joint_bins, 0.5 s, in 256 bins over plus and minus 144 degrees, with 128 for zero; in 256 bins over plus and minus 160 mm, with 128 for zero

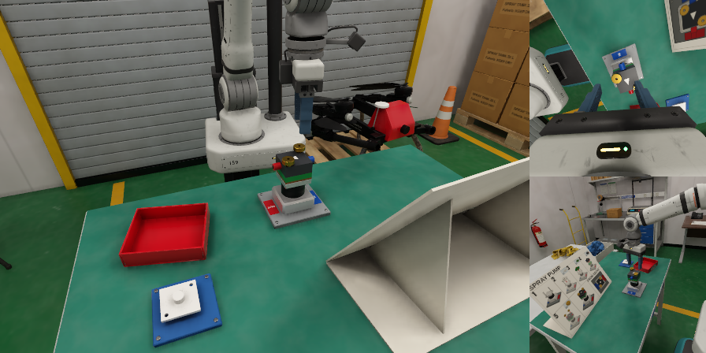R joints -11 9 100 0 70 108, 515 88 197, 1 0 -100, 99 -12 1, 60. Torso joints 399. Camera 1066 -76 445, -82 13 -55, 17 99 -3

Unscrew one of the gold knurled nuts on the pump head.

128 128 128 128 128 175 140 128
